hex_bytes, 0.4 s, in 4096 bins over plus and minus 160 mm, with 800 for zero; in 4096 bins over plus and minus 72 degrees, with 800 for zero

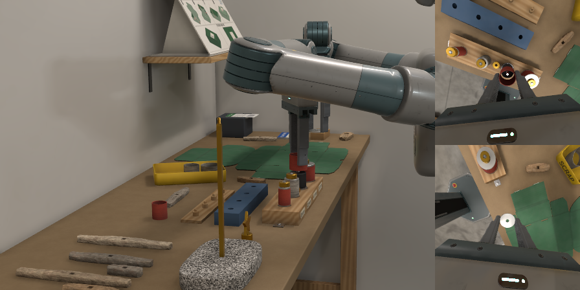R 271 347 2012, 0 100 0, -69 0 72, 42. L 193 382 1764, 0 100 1, -24 -1 97, 44. Base. Camera 1290, 0 19 98, 100 2 0

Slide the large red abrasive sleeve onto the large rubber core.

8037FD7FF800800800C028067DC84A7977FD7FFACE800800800
